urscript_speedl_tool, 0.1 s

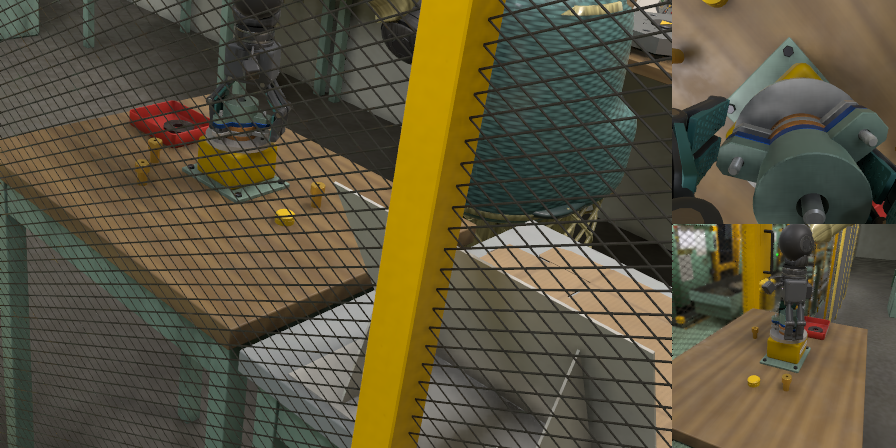R -78 623 1514, 0 100 0, -97 0 26, 93. Camera 726, 5 46 89, 99 -12 0

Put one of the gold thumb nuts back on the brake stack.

speedl(in_tool([-0.001, -0.001, -0.100, 0.00, 0.00, 0.00]), a=5)
rq_move(42)
